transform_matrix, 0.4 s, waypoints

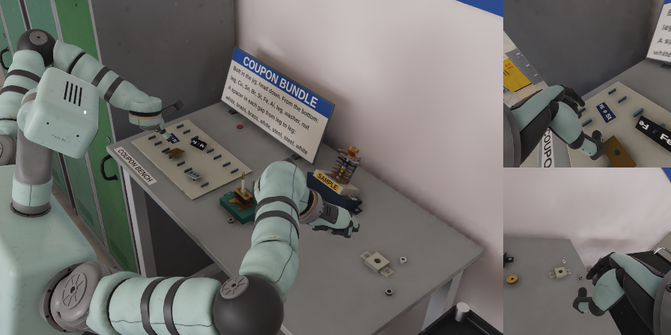R 570 -307 156, 29 25 -93, 65 -76 0, 11, tips 15 23 90, 14 56 91, 5 37 62. L 556 339 43, 41 -2 -91, -6 -100 0, 34, tips 13 -7 93, 13 -71 93, 6 -36 63. Base. Camera -45 -854 937, 48 63 -61, 80 -60 0
right matrix: 0.706 0.648 0.286 0.570 0.600 -0.762 0.245 -0.307 0.377 -0.001 -0.926 0.156; gripper: 0.011; thumb: 0.015 0.023 0.090; index: 0.014 0.056 0.091; middle: 0.005 0.037 0.062
left matrix: 0.908 -0.058 0.414 0.556 -0.053 -0.998 -0.024 0.339 0.415 0.000 -0.910 0.043; gripper: 0.034; thumb: 0.013 -0.007 0.093; index: 0.013 -0.071 0.093; middle: 0.006 -0.036 0.063
base: 0.000 0.000 0.000

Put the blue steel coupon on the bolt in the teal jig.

right gripper: 0.010; thumb: 0.015 0.023 0.091; index: 0.015 0.055 0.092
left matrix: 0.906 -0.059 0.420 0.576 -0.051 -0.998 -0.030 0.362 0.421 0.005 -0.907 0.038; gripper: 0.035; thumb: 0.013 -0.007 0.094; index: 0.013 -0.072 0.093
